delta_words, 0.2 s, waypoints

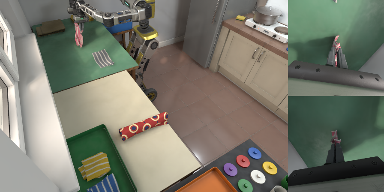R -631 740 1682, -13 99 -8, 86 15 48, 3. L -540 745 1527, -20 98 -1, -81 -17 -56, 7. Base. Camera 919, 0 72 70, 100 0 0

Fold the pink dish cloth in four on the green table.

R left 16 up 26 near 27 tipnear 1 tipleft 3 open 3 L left 15 up 24 near 30 tipnear 3 cw 1 tipleft 1 close 1 B500500500
